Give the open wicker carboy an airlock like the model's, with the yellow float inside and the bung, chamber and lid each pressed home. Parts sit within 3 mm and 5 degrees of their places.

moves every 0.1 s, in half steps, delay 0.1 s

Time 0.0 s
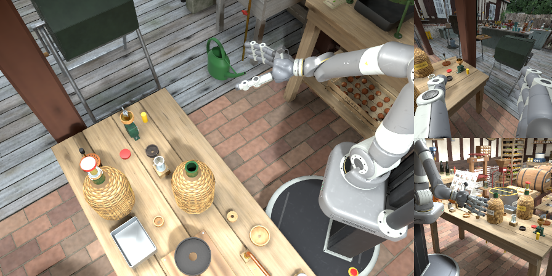C559 R537729463408528527528499596152t500408676i530590678m500590678r470590678e632642380

hold
B496500499
B486500495
B473500489
B460501484
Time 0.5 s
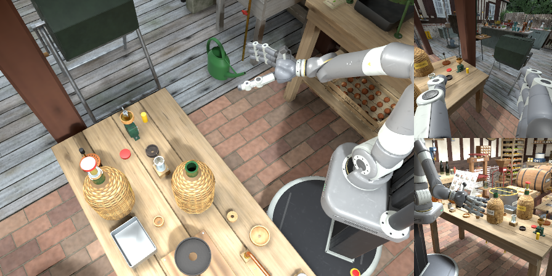C559 R541729463408528528529499596152t500408676i530590678m500590678r470590678e635642379

B450501481
B443501480
B440501478
R502500500 B440501477
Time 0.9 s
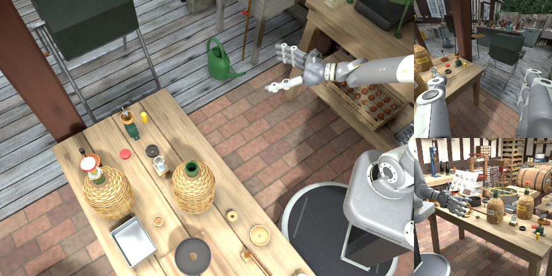C559 R569729459410528533534499594152t500408676i530590678m500590678r470590678e654642371

B443501478
B449501481
R498500500 B458501484
B470501489
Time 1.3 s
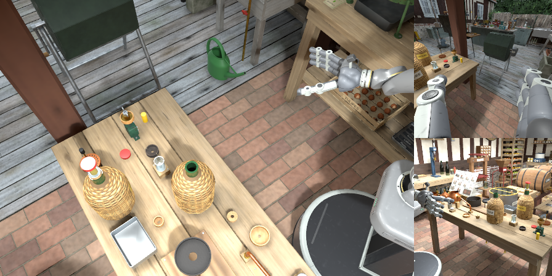C559 R597729454412528539540499592152t500408676i530590678m500590678r470590678e678642361

B484500494
hold
hold
hold
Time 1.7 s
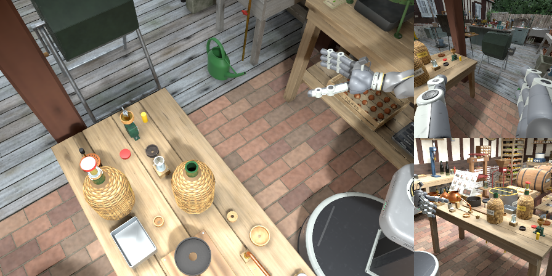C559 R604729453413528540542499591152t500408676i530590678m500590678r470590678e685642356

hold
hold
hold
Ri500502499r500502499
Ri500510495r500510495
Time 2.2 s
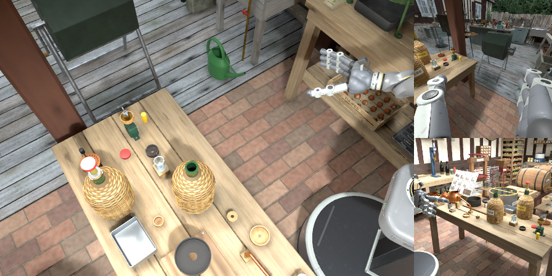C559 R604729453413528540542499591152t500408676i530590678m500590678r470590678e685642357

Ri500520490r500520490
Ri500523487r500523487
Ri500524484r500524484
hold
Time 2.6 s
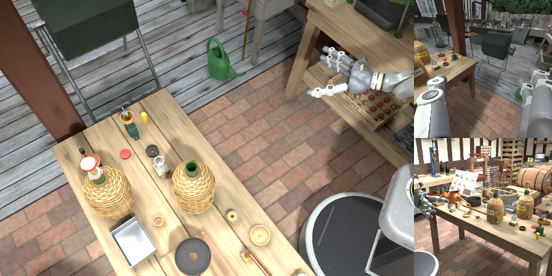C559 R604729453413528540542499591152t500408676i530608670m500590678r470608670e685642357

Ri500510492r500510492
hold
hold
R490492498t500508500i500501499m500493500r500501499
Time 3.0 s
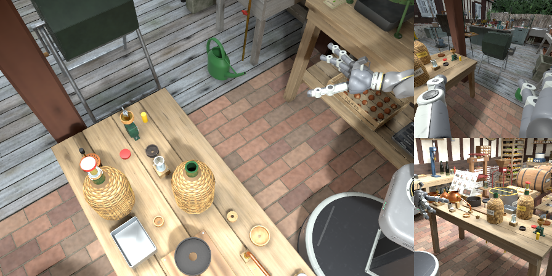C559 R604729453413528540542499591152t500407676i530623658m500590678r470623658e685642357

R476482496t500512500m500488500
R456476482t500511500m500489500
R439472465498498498500t500509499m500490499
R430478447499496494500t500508499m500489499
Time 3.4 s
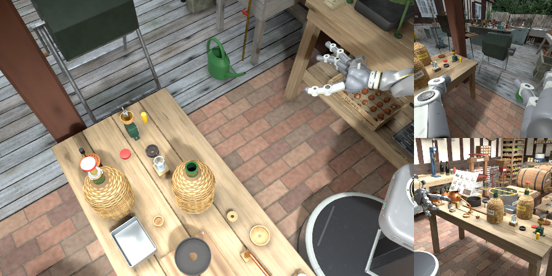C559 R598726451413528540542499591138t500418677i530624657m500579679r470624657e685641354

R428486435499494492500t500507500m500489500
R430498425497492491500t500507500m500488500
R432504421495492491500t500507500m500487500
R437510420495492491500t500507500m500488500
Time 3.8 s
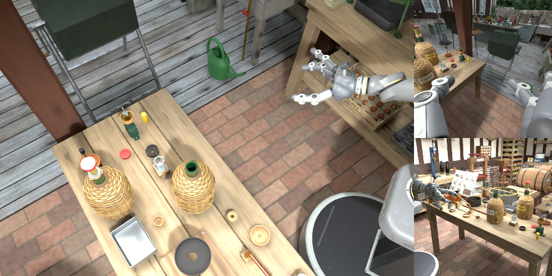C559 R583723438413533536538498593117t500426676i530624657m500566678r470624657e687641346

R439516420498490489500t500508499m500488500
R441522421498490489500t500508499m500488500
R441524421496490489500t500509500m500488500
R443528419496490487500t500509500m500488500
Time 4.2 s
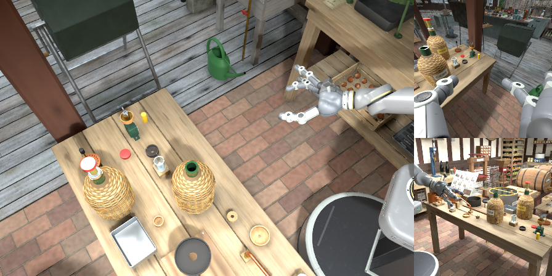C559 R569727420414541530532498595093t500435676i530624657m500551678r470624657e687641344

R445532419498490487500t500510500m500495500
R447534422498488487500t500510500m500495500
R448536422498488487500t500510500m500496500
R450538424498490487500t500512500
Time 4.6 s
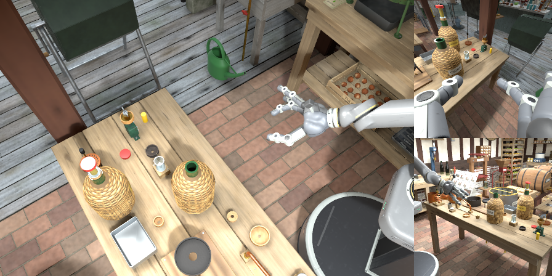C559 R556734402416550522524498597073t500445676i530624657m500542678r470624657e684641347

R453538429498490489500t500512500
R466528448497492491500t500502499m500495499
R480516472t500510498i500496504m500481495r500496504
R489510482500498498500t500504500i500501500m500500501r500501500
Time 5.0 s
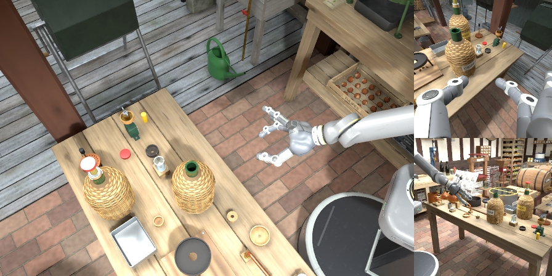C559 R547741387419557516517497598058t500456676i530624657m500538678r470624657e678642353

R491510484500498498500t500512499i500497503m500488498r500497503
R490510486498498498500t500501501i500501499m500510502r500501499
R490508486
R490508486500498498500i500502498r500502498
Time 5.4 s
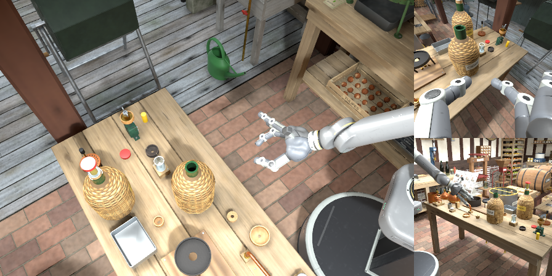C559 R544744383420558514516497599041t500464675i530622659m500528677r470622659e675642355

R491510484i500503498r500503497
R492510486500498498500
R492510486501498496500t500499500i500502498
R491510484501498496500
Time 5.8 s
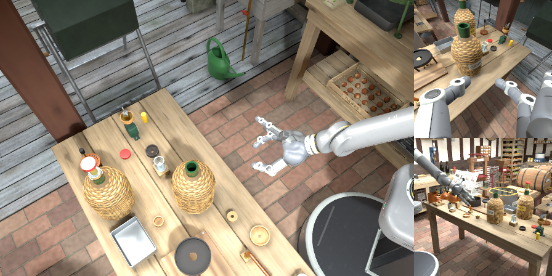C559 R542746380421559513514497599053t500461676i530624658m500537678r470622659e673643356

R489512482500498498500
R487512482500498498500
R489512482500498498500
R489512482500498498500
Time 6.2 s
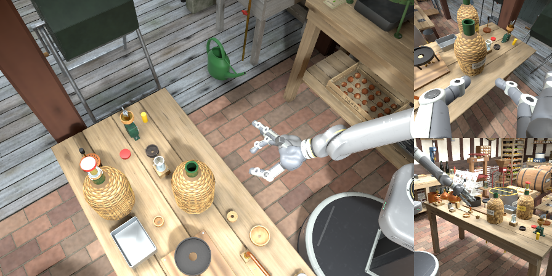C559 R540748376422561511512497599053t500461676i530625657m500537678r470622659e669643355

R489512482501498496500
R489514484
R489512482498498498500
R482520473499498496500
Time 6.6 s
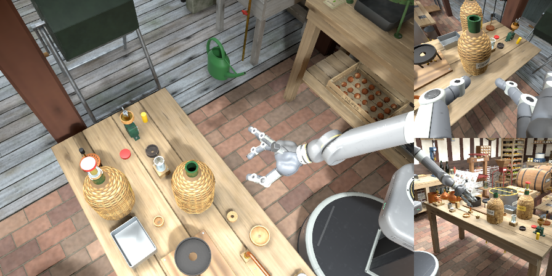C559 R537751372423563510510497599053t500461676i530625657m500537678r470622659e665644353

R473538459499496492500
R462554437500492490500
R460564436499492492500e428526457
R460568436501492492500e426532447
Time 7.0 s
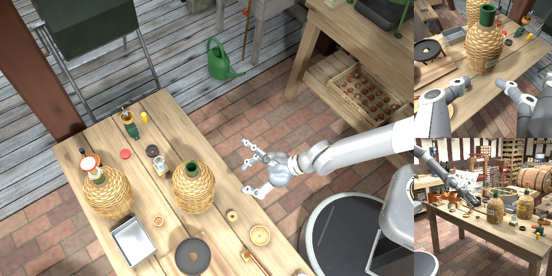C559 R531759363426567507507497600053t500461676i530625657m500537678r470622659e655647349

R462574439501494492500e428538449
R470578452501496494500e432542446
R479580466e438546435
R488574476500498500500e447548430
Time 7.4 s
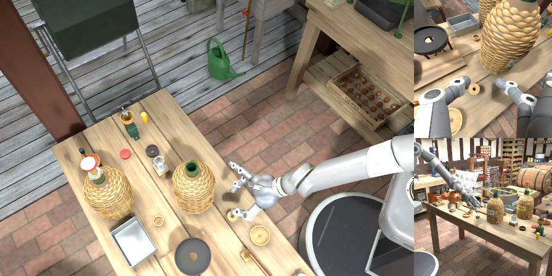C559 R523776350430572504502496600053t500461676i530625657m500537678r470622659e639655338

R494554489e463538443
R500532500500500500500e480524462
R502512502e493512483
Re499504496
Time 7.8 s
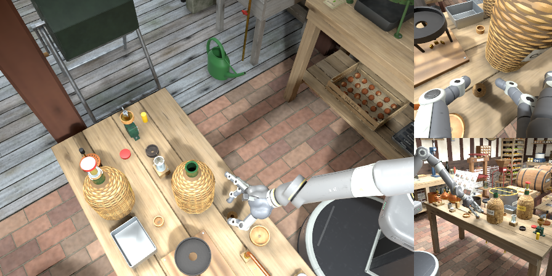C559 R521788347430572503501496600053t500461676i530625657m500537678r470622659e631663326

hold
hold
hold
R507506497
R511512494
